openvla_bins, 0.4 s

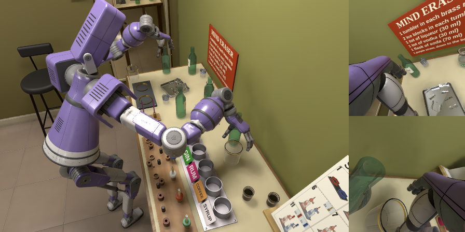R 280 112 1052, -8 85 52, 84 34 -42, 96, tips 15 -12 123, 21 106 124, 4 106 125, -13 107 122. L -52 -381 1389, 5 72 69, -71 51 -49, 96, tips 15 12 123, 21 -106 124, 4 -106 125, -13 -107 122. Base. Camera 956, -4 -72 -69

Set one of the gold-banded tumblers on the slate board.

128 129 129 126 126 127 255 128 128 128 128 128 128 128 128 128 128 128 128 128 128 128 128 128 128 255 128 128 128 128 128 128 128 128 128 128 128 128 128 128 128
